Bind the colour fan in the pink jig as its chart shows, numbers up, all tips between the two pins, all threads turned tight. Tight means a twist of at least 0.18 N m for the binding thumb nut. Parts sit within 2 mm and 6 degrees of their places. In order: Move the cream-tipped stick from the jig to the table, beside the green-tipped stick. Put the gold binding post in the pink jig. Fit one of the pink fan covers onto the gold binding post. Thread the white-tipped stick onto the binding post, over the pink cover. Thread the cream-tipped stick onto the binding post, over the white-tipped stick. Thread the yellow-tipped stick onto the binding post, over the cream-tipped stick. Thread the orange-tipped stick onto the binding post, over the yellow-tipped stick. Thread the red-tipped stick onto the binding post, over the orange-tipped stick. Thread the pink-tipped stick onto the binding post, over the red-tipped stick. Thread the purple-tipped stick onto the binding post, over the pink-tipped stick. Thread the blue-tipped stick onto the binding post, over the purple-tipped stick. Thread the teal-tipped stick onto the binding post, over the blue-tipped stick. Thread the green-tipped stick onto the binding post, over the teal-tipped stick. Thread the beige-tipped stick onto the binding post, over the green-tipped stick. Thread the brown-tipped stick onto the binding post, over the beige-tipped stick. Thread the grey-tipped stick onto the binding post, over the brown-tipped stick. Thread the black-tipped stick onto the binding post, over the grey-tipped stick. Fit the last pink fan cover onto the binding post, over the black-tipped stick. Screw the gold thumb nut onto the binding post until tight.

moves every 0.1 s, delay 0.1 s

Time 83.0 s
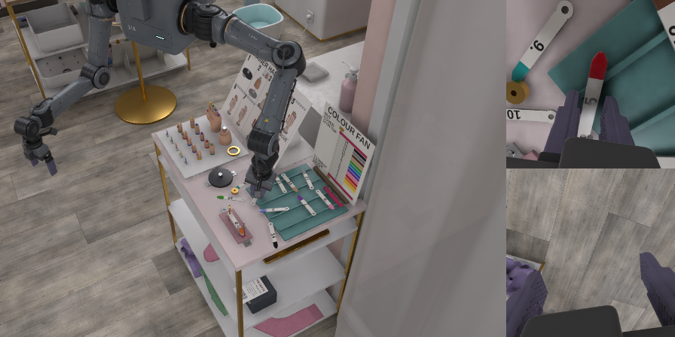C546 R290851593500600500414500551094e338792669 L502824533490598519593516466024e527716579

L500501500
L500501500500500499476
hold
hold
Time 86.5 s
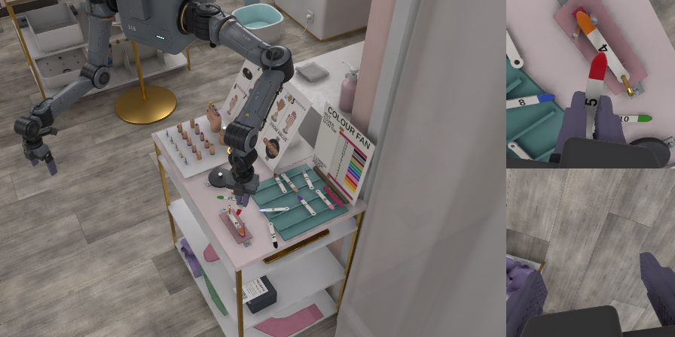C546 R290852593500600500414500551094e338792669 L489807507498600504403497524013e517714568

L496501490498462498500
L495502491498465499500
L496505493499474499500
L498507495499483500500
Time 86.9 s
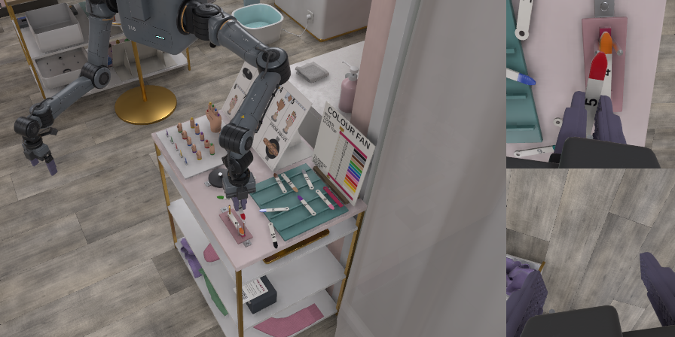C546 R290852593500600500414500551094e338792669 L487807503500600500406500466013e514714566

L499506498500492500500
L500502500500498500500
hold
hold
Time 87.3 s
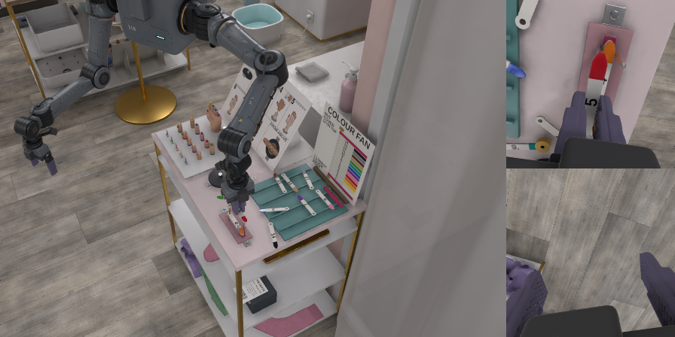C546 R290852593500600500414500551094e338792669 L486809501500600500412500452013e513715565

L494500497
L490501494501501501500
L492502495
L497503498
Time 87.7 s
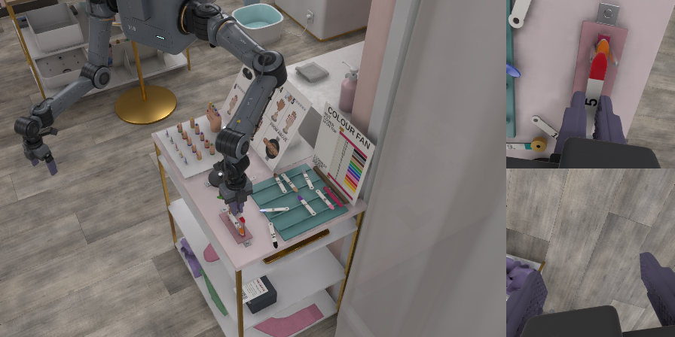C546 R290852593500600500414500551094e338792669 L484809500499600500412500452013e511716563

L501505500
L501506501
L500509500
L500513500
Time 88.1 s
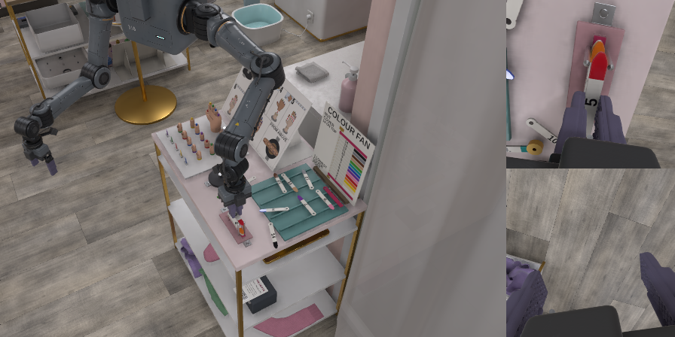C546 R290852593500600500414500551094e338792669 L484811500499600501412499452013e510716563

L500514500
L500516500e496502497
L499518502
L499513500500500500511
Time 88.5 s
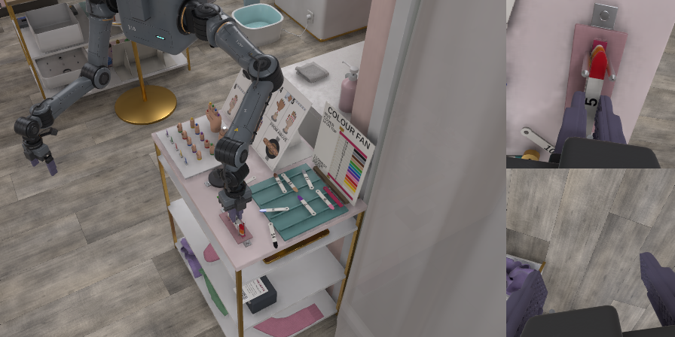C546 R290852593500600500414500551094e338792669 L484817500499600501412500452013e508718562

L501507499
hold
L500502501500500500500
hold
